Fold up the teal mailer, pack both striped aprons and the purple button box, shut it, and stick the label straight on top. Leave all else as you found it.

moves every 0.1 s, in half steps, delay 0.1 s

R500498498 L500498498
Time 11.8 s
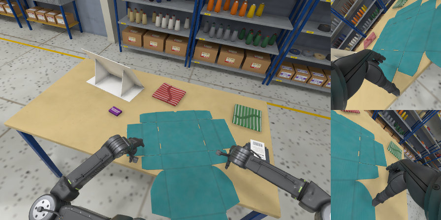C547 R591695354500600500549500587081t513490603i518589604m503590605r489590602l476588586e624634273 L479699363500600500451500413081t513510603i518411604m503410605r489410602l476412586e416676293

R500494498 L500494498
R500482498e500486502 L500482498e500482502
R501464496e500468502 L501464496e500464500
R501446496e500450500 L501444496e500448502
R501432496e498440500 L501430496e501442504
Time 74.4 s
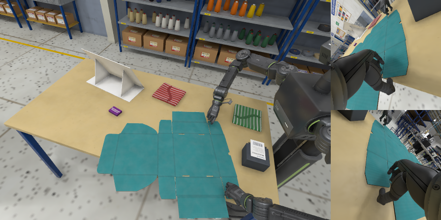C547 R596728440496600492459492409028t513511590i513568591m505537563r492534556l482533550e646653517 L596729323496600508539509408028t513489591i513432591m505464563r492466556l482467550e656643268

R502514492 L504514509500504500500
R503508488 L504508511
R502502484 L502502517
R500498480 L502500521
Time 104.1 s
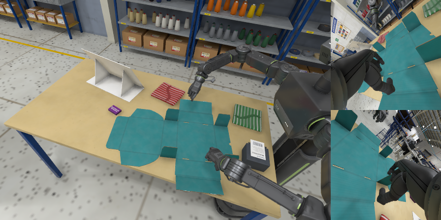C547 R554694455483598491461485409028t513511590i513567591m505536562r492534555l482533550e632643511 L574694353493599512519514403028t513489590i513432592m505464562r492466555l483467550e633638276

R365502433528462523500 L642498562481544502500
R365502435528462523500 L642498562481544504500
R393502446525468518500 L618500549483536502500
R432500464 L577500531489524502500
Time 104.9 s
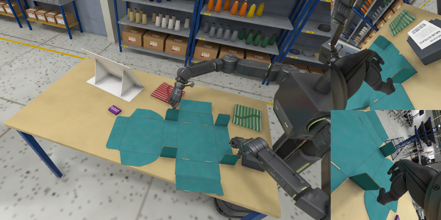C547 R527695442470595503488500401028t513511590i513567591m505536562r492534555l482533550e610645486 L601693365492600501489500401028t513489590i513432592m505464562r492466555l483467550e632637276

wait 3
L504500501
hold
hold
L502500500
hold
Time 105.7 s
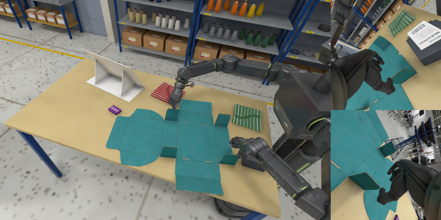C547 R527695442469595504488500401028t513511590i513567591m505536562r492534555l482533550e611645486 L602694365493600501489500401028t513489590i513432592m505464562r492466555l483467550e632638276

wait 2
Lt500502504i500497505m500500505r500500502
Lt502508510i501490511m499495520r499501512l501502505
Lt499515513i502483512m498476537r498488536l500499524
Lt500517509i504484507m498457536r497464544l497478539
Lt501514503i504492502m499453521r498445531l492449531
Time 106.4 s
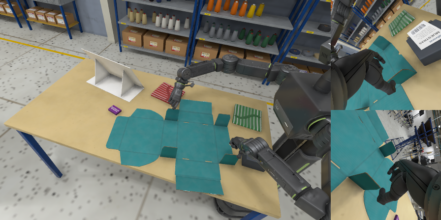C547 R527695442469595504488500401028t513511590i513567591m505536562r492534555l482533550e611645486 L602694365493600501489500401054t514500603i514417604m504451593r491463582l483470566e632638276

Lt500506500i503497500m500473505r499456511l494448511
Lt499503499m500486499r501480500
Lr500492499l500488495
Lr500496499l500495498
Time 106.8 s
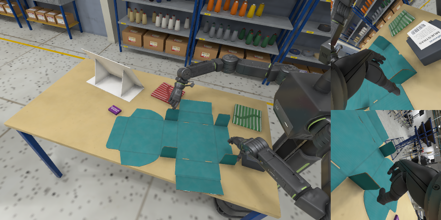C547 R527695442469595504488500401028t513511590i513567591m505536562r492534555l482533550e611645486 L602694365493600501489500401081t513510603i518411604m503412605r490413603l476414587e632638276

Rt501498504i500503505m500500504r500499502
Rt502492510i501510512m499505520r500498513l501498506
Rt500485512i502517512m498525537r498511536l500501523
Rt499483509i504516507m498545536r497537544l497522539
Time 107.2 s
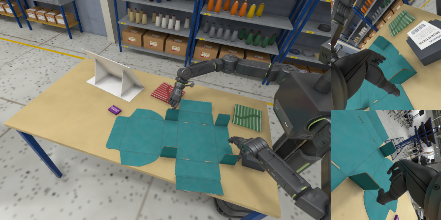C547 R527695442469595504488500401038t514506598i513575601m505538576r492532564l483532554e611645486 L602694365493600501489500401081t513511603i518411604m503411605r489410602l477414587e632638276

Rt501486503i504508502m499542521r496557531l492550531
Rt500494500i503503500m500530505r500541511l494551511
Rt499497499i501501500m500514500l497530497
Rr501508498l500512495
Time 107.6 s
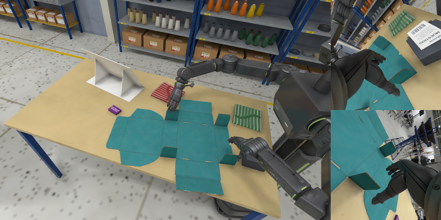C547 R527695442469595504488500401081t514491604i517588604m503585605r489584603l476580590e611645486 L602694365493600501489500401081t513511603i518411604m503411605r489410602l477413586e632638276

Rl500506497
hold
hold
hold
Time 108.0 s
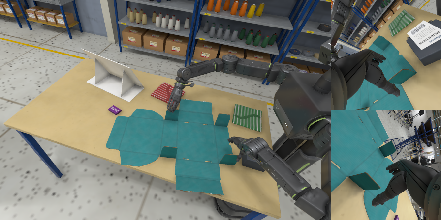C547 R527695442469595504488500401081t512490603i517589604m503589605r490590602l476588586e611645486 L602694365493600501489500401081t513511603i518411604m503411605r489410602l477413586e632638276

R502508500t500508502i500497501m500497500r500497500l500498501 L502510500501500506500t500492501i500503501m500503500r500503500l500503501
R502516500t500510501i500495501m500495500r500495500l500497502 L504520501501500513500t500490501i500505501m500506500r500505500l500504502
R502524500t500509501r500495500e496508491 L506530501502500519500i500505501r500505500l500505502
R502526500t500505500i500495500m500495500r500495500 L506534501503500523500t500494500i500503500m500506500r500505500l500505502
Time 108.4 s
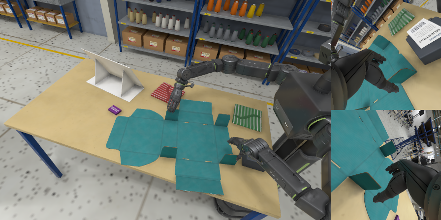C547 R527697442469595504488500401073t513499604i517584605m503585605r490585602l476585587e610646486 L601696365488599501489500401072t513502604i517418606m503416605r489415602l477420590e633638276

R504526501t500505500i500495500m500495500r500495500l500497502 L506534501503500525500t500493500i500499499m500506500r500505500l500505502
R504526501t500505500i500495500m500495500r500495500l500496502 L506534501503500525500t500493500m500506500r500505500l500505501
R504528501t500505500i500496500m500495500r500495500 L506534501503500525500t500493500i500497498m500506500r500505500l499505500
R502528500t500506500i500496500m500495500r500495500l501497501 L506534501503500525500t500493500m500505500r500505500
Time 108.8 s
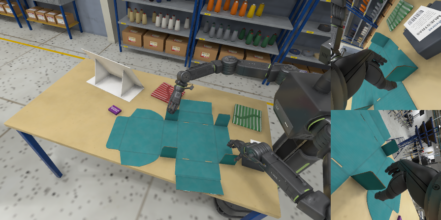C547 R527701442469595504488500401062t513504604i517578605m503579605r490579602l476581589e610648485 L602701365475597502489500401060t513494604i517420607m503423605r489421602l477428593e635641275

R502528500t500506500i500495500m500495500r500495500l501496502 L506534501503500523500t500494500i500496498m500505500r500506500
R502526500t500505500i500495500m500495500r500495500l500497501 L508534502503500523500t500495500i500494499m500505500r500505500l500503500
R502526500t500504500i500496500m500495500r500495500l500495502 L506534499503500523500t500496500m500505500r500505500l500505500
R502522500t500504500i500495500m500495500r500495500l500492501 L506532501503500523500t500497500m500505500r500505500l500505500
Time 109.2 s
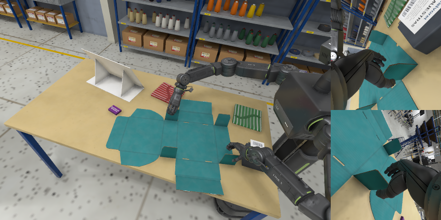C547 R526705442469595504488500401049t513510604i517572605m503573605r490573602l477577591e610650484 L602707365463593504489500401054t513487604i517413605m503429605r489428602l477432592e637644274

R502518498t500504500i500495500m500495500r500495500 L506522501t500497500m500505500r500505500l500504500
Ri500495500m500495500r500495500 Lt500497500m500505500r500505500l500505500
Rt500503500i500495500m500495500r500495500l500496500 L504504501501502504500m500505500r500505500l500505500
Rt500503500i500495500m500495500r500495500l500495500 Lt500497500m500505500r500505500l500505500
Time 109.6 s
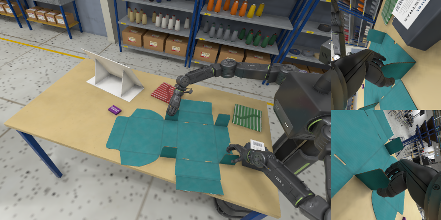C547 R526708442469595504488500401039t513514604i517566605m503566605r490566602l477569592e610651483 L602710365457590505489500401047t513484604i517413605m503436605r490434602l477439592e639646274

R504498501t500503500i500495500m500495500r500495500l500495500 Lm500505500r500505500l500505500
Rt500504500i500495500m500495500r500495500l500495500 Lt500497500m500505500r500505500l500505500
Rt500504500i501495500m500495500r500495500l500495500 Lm500505500r500505500l500505500
Rt500504500i501495500m500495500r500495500l500495500 Lt500497500m500505500r500505500l500505500
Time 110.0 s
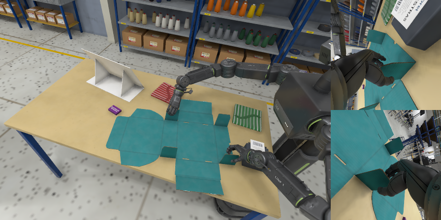C547 R527708442469595504488500401029t513518604i517560605m503560605r490560602l477562592e610651484 L602710365456590505489500401041t513481604i517413605m503442605r490440602l476445592e639646274

Rt500504500i500495500m500495500r500495500l500495500 Lm500505500r500505500l500505500
Rt500504500i500495500m500495500r500495500l500495500 Lt500497500m500505500r500505500l501505500
Rt500504500i500494500m500495500r500495500l500495500 Lt500497500m500505500r500505500l501506500
R502496500t500504500i500494500m500495500r500495500l500495500 Lt500497500m500505500r500505500l500505500
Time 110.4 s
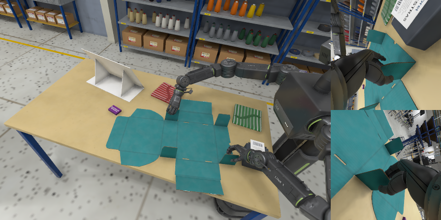C547 R527708442469595504488500401018t513523605i518553606m503554605r490554602l477556592e610651484 L602710365456590505489500401035t513478604i517413605m503448605r490446602l477451592e639646274

Rt500504500i500494500m500495500r500495500l500495500 Lt500497500m500505500r500505500l500505500
Rt500505500i500494500m500495500r500495500l500495500 Lt500497500m500505500r500505500
Rt500505500i500494500m500495500r500495500l500495500 Lt500497500m500505500r500505500
Rt500505500i500494500m500494500r500495500l500495500 Lt500497500m500505500r500505500
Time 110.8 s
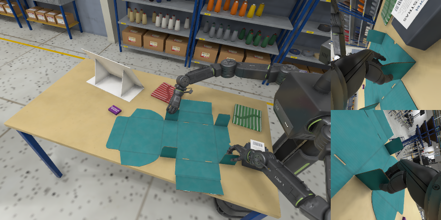C547 R526708442469595504488500401006t513528605i518546606m503548606r490548602l476550592e610651484 L602710365456590505489500401029t513475604i517413605m503454605r490453602l477456592e639646274

Rt500505500m500494500r500495500l500495500 Lt499496500m500504500r500505500
Rt500505500r500496500l501496500 Lr500504500
Rt501508497i499495498m500498498r500494500l501493500 Lt500496500
Rt502520491i499489495m501496496 Lt500498500
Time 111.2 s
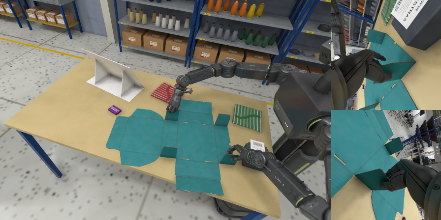C547 R527708442469595504488500401000t513531605i518543606m503543606r490543603l477544592e610651484 L602710365456590505489500401024t513472605i517413605m503458606r489458602l477456592e639646274

Rt504530484i498484492m501493495r501495498 Lt501490497i500507502m501503498r500484500l500484500
Rt504531483i498484492r501494497 Lt502479491i500514503m501507496
Ri497483492m500493497 Lt504471485i500519503m501510495
R504498501r501494497 Lt503475487m501512494
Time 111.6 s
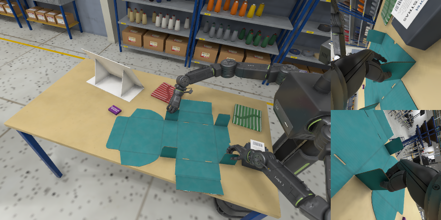C547 R526708442469595504488500401000t513532604i518542605m503543605r489542603l477540592e610651484 L602710365456590505488500401010t513464603i517429608m505454607r489442602l477441592e639646274

Rr501493497 Lt503478488i500508500m500515492r500499500
Lt503480489m501517490
L502498500500498500500i500502499r500501500l500501500
Lt504474489i500507497m502520490r500503500l500503500
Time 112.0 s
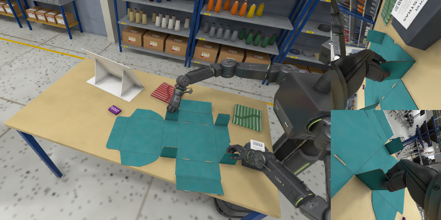C547 R527708442469595504488500401000t513532604i518542605m503542605r488542603l477540592e610651484 L602710365456590505488500401007t513464603i517435608m503455606r489442602l477440592e639646274

Rr502492496 Lt503470487i500509496r500509500l500509500
hold
Lt504472486i500501499m503523487r500506500l500506500
R502500500
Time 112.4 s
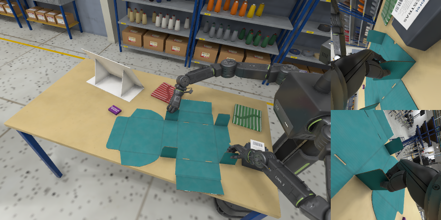C547 R527708442469595504488500401000t512532604i518541605m503542605r488542603l477540592e610651484 L602709365456590505489500401001t512462604i517444604m502452609r489450603l477449592e639646273

R502504500 Lt504472485m503526485r501506498
R502508500 L498500500498498498500
R502510500 L494498501498500491500e485490505
R502510500i498484492m501495498r503491496 L485496503498500481500
R502510500 L474492505497500469500
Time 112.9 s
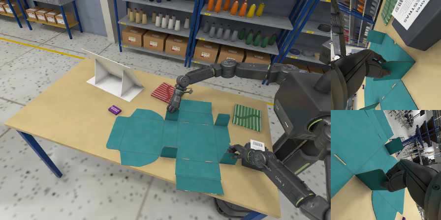C547 R527708442469595504488500401000t512532604i518541605m503542605r488542603l477540592e610652483 L602709365458591505488500401002t512463605i517443604m503454608r490452602l476450592e637645274

L464490506495500458500
L456490507492500451500t505471484m503525484r500503499
L451490508493500449500
L449492509493500449500e430486548
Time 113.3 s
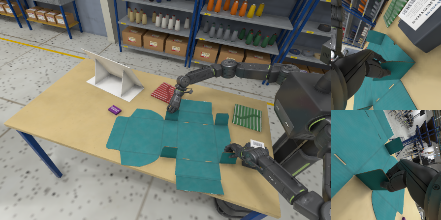C547 R527708442468595504488500401000t512532604i518541605m504542605r489541603l477540592e610652483 L597707366481598502487499401002t513463605i517443604m503454608r490453602l476450592e629641278

L449496509493500447500m503524485r500501500
L449498509493500447500
L449502509493500447500
R502510500 L448506511493500449500
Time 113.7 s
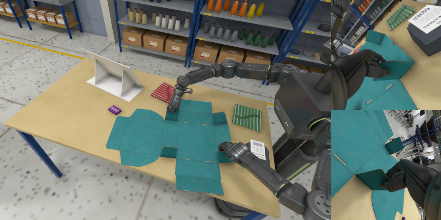C547 R527708442468595504488500401000t512532604i518541605m504542605r489541603l477540592e610652483 L591706366509600498486500401002t513463605i517443604m503454608r490452602l476450592e619641286

L446510511492500451500
L444516510493500456500t503471485m503525484r500501500
Rr502490495 L444522512496502464500
L444530512498502483500e458520560
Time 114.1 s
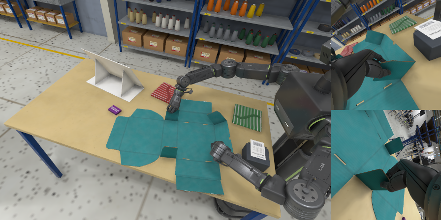C547 R527708442469595504488500401000t512532604i518541605m504542605r489541603l477540592e610652483 L584707367531595495485500401002t513463605i517443604m503454608r490452603l476450592e610644296

L448536511499502504500r500499500
Ri498485493m500496498r505489494 L455540508503502523500
L464542506504502536500m503526482r500501499
L472544506507500543500t504473486m503527482r500503499
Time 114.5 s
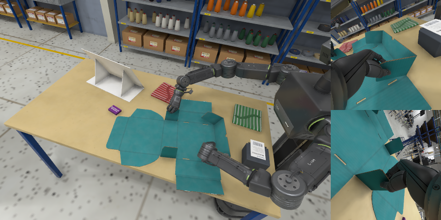C547 R527708442469595504488500401000t512531604i518540605m504541605r487540603l477540592e610652483 L577712369530595495483501401002t512462604i517443604m503453609r489450603l476450592e607647300

L481542504506500546500
Ri498487493m500498499r505489494 L487540505507500544500m503528481r500504499
L493534505506500538500
L495524503505500526500m503528480r500502499
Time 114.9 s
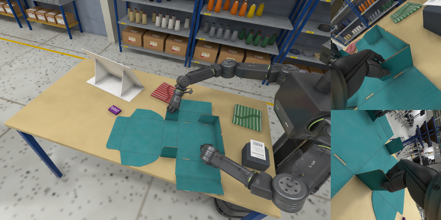C547 R527708442469595504488500401000t512531604i518540605m503541605r488540603l477540592e610652483 L573718369509600499482500402002t511462604i517443604m503453609r489451603l476450592e610648297

Lt506473486m503529480r500501500
L500510502
Lm503527481
Lr501500500
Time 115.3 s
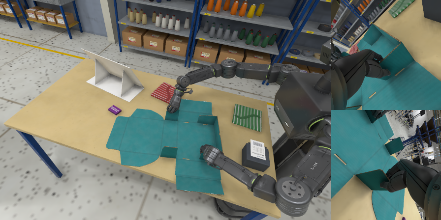C547 R527708442469595504488500401000t512531604i518540605m503542605r488540603l477540592e610652483 L572719370500600500482500402002t511462605i517443604m503453609r489451603l476450592e611649296

Rr504488493
R502506500500500500500
R504500499500500502500
R512496501502500509500t505531483r502490494
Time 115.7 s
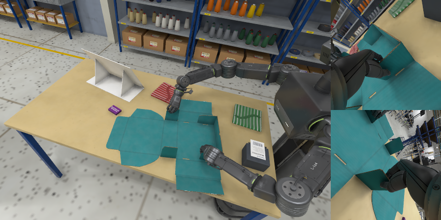C547 R527708442468595504489500401000t512531604i518541605m503542605r490541603l477540592e610652483 L572719370500600500482500402002t511462605i517443604m503453609r490450603l476450592e611649296

R523492499503502521500
R535490500505502534500t505531483r500493495e545486574 Lm503527482r500503498
R542490497505502544500r498495496e552484579
R546492496506502548500
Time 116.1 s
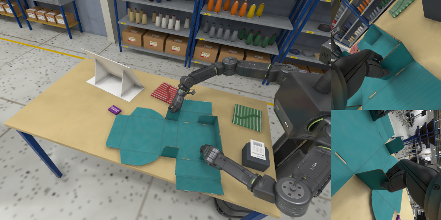C547 R530707442455589507488501401000t513532604i518542605m503543605r492542602l477540592e615650493 L572719370501600500482501402002t511463605i517443604m503453609r490451602l476450592e611649296

R549492492505502550500t505530484i498485493r499492495 Lt506472486m503527481r500504499
R551494491505500552500
R554496487503498552500
R557500484503496552500m501495497r502489494l502499499 Lt507472485m503528480r500502499
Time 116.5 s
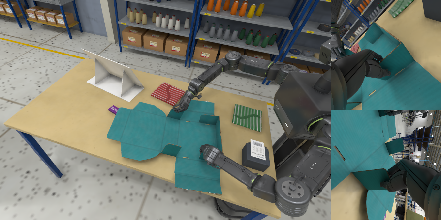C547 R536706442433574511486502401000t513532604i518542605m503543606r489543602l476540592e623648502 L572719370500600500482500402002t511463605i517443604m503454608r489452603l476450592e611649296

R557504484503498552500
R558506486505500552500r504487493
R559510493505502552500m500496498r506485492 Lm503527481r501502499
R554512498506504546500
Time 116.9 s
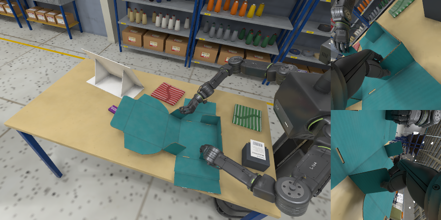C547 R544705439416553511488500401000t511531604i518541605m504543605r487543603l476540592e635663507 L572719370500600500482500402002t512463605i517443604m503454608r489451602l476450592e611649296

R536512502503504531500
R521510505502504519500
Rr504486492l504500500
hold
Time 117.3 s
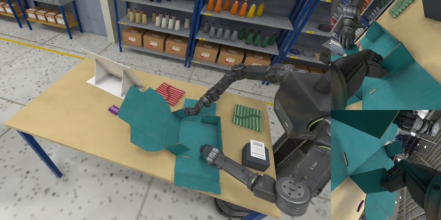C547 R548706440409540512487500401000t512532604i518541605m504543605r488543603l476540592e643672507 L572719370500600500482500402002t512463605i517443604m503454608r490451602l476450592e611649296

Lt507473486r500503499
hold
R508512500499502494500t506528486i498487494m500497499r503487492
R527520498497504487500t506527487i498488495
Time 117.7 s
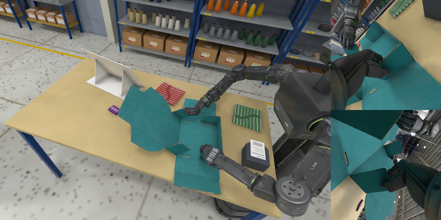C547 R548706440409540512486500401000t512532604i518541605m503543605r489543603l476540592e644673507 L572719370500600500482500402002t512463605i517443604m503454608r489452602l476450592e611649296

R544530495497504479500t506526488i498489495m500498499l503499499
R554540496495504474500t506525488i500490495r503488493 Lr500502500
R554548498496504472500m500499499r503490494
R545552500495504476500t509526488i496490495r502492495l503500500 Lt508473486r500501500
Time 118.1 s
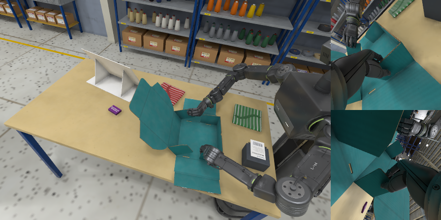C547 R556709438414549513485500401000t509531604i519541605m503542605r491541601l476539591e646672509 L572719370500600500482500402002t511463605i517443604m503454608r489451603l476450592e611649296

R534552501496504481500r500494496 Lr500499500
R523546499499506487500r499496497l505500500
R512538490t506523490i497487494m501494497r499500500l502500500
R501528478501504496500 Lt508473487m503527482r501504498
